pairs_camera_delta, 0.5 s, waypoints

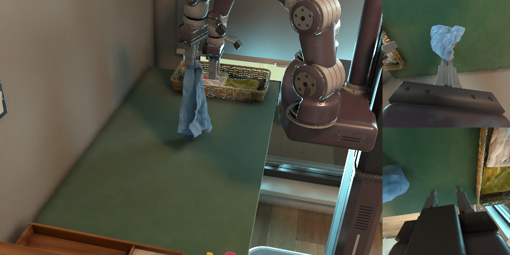R 86 -206 1810, -3 84 54, 23 -52 82, 46. L -3 -211 1516, -10 80 59, -55 45 -70, 3. Base. Camera 1744, 2 -85 -53

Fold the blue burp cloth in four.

R: position x=+0 y=+0 z=+0 rotation rx=+0.1 ry=+0.0 rz=+0.0 | L: position x=+0 y=+0 z=-1 rotation rx=-0.2 ry=+0.4 rz=+0.2 grip=-3 | base forward=+0 left=+0 turn_left=+0.0
